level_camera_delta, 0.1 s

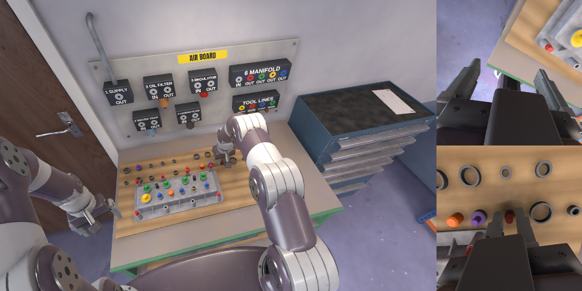R 19 813 597, -7 98 19, 94 0 34, 25. L -381 686 248, 0 100 0, 83 0 56, 94. Base. Camera 854, 0 76 65, 100 0 0

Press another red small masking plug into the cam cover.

R500500500500500500475 L500500500 B500500500
